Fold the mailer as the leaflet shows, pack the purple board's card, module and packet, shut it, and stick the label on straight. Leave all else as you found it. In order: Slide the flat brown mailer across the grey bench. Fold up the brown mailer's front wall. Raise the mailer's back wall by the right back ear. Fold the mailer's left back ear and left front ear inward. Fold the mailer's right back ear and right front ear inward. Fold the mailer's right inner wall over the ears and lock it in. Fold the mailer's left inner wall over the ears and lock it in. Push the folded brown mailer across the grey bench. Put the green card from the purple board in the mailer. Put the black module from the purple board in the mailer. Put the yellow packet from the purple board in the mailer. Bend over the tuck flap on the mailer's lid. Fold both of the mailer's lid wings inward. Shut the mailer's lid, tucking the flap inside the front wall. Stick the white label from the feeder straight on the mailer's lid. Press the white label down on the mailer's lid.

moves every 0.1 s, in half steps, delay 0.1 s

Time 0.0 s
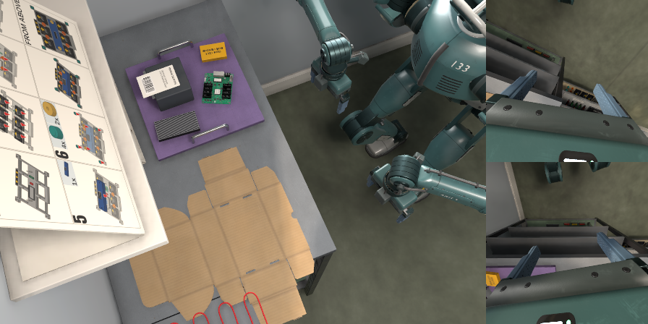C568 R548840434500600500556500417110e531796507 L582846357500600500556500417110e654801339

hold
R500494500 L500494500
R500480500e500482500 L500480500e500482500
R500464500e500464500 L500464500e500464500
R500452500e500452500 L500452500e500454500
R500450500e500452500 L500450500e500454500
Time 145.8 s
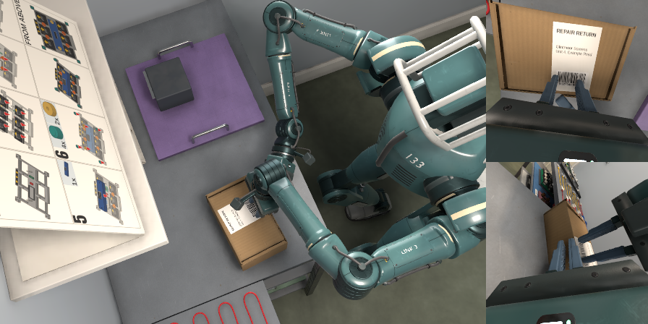C568 R507855359476527407464408482017e516798475 L499853357484598493462500593034e552792299

R518432541533500492500e547364514 L515414463
R504430537530500492500e560368510 L520418444
R499436528525500491500e562380498 L519428440
R499456520517500495500 L517442447
R498478510509500498500 L514456455
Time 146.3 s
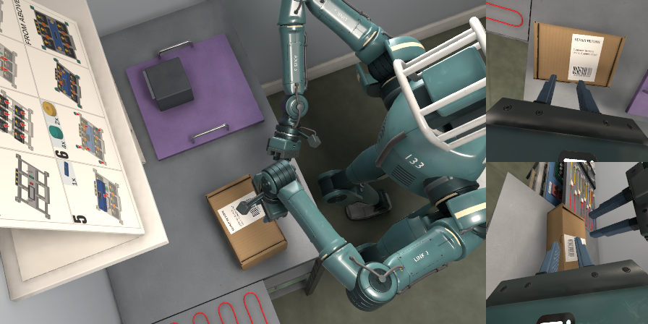C568 R510838367478551417459418461030e530767476 L503833346484598494462500593040e560784290

L509470471
L504486486
hold
hold
R500500500
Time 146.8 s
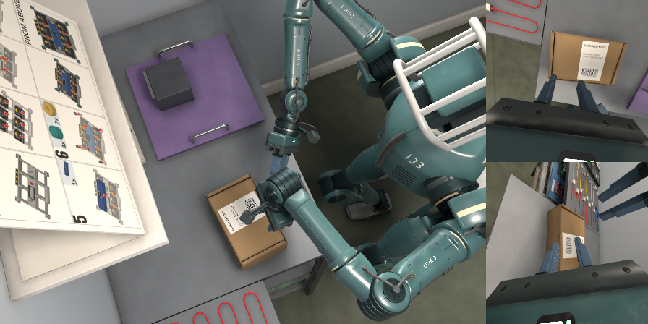C568 R510837368479553418458419459030e531766475 L505827341484599494462500593040e562782288

L500502500
hold
hold
hold
hold
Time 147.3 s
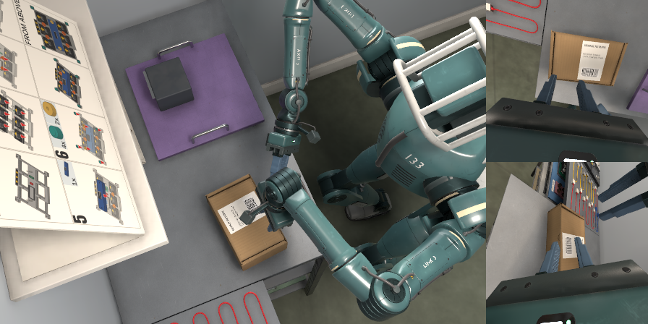C568 R510837368479553418458419459030e531766475 L505828341484599493462500593040e562782288

hold
hold
hold
hold
hold
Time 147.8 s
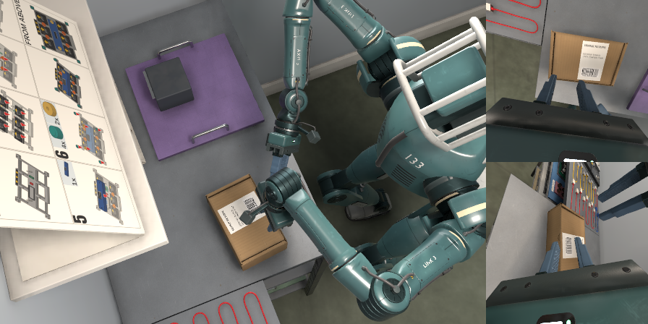C568 R510837368479553418458419459030e531766475 L505828341484599493462500593040e562782288

done
